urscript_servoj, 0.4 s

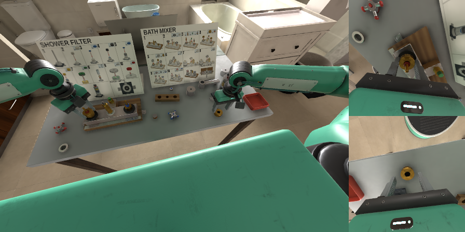R joints 93 75 -104 133 -97 82 -121, 403 -330 44, -1 0 -100, 1 100 0, 62. L joints 105 60 -111 117 93 -79 -75, 508 299 83, 0 0 -100, 76 -65 0, 41. Torso joints 600. Base. Camera 121 -17 527, 52 -13 -85, -24 -97 0
servoj([1.6161, 1.3043, -1.8081, 2.3202, -1.6938, 1.4260, -2.1053]) # right
rq_move(112) # right
servoj([1.8367, 1.0471, -1.9459, 2.0402, 1.6211, -1.3808, -1.3135]) # left
rq_move(160) # left
set_torso([0.600])
set_base([0.000, 0.000, 0.0000])

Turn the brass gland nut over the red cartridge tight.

servoj([1.6159, 1.3036, -1.8079, 2.3193, -1.6931, 1.4261, -2.1056]) # right
servoj([1.8334, 1.0452, -1.9404, 2.0401, 1.6132, -1.3872, -2.2201]) # left
rq_move(252) # left
set_base([0.000, 0.000, 0.0003])
